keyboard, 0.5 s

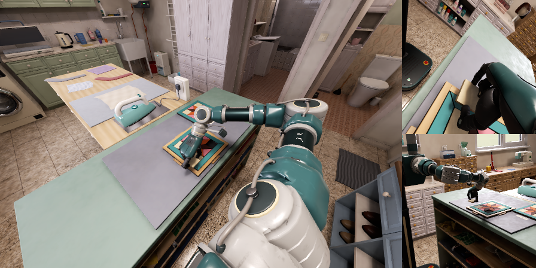R -38 514 344, 1 100 -2, -63 -1 -78, 27, tips 16 18 107, 16 76 108, 7 45 63, -10 42 56, -22 41 51. Base. Head -48 44. Camera 574, 0 70 72, 100 0 0

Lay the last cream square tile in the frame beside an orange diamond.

> d67 f8 w96 x15
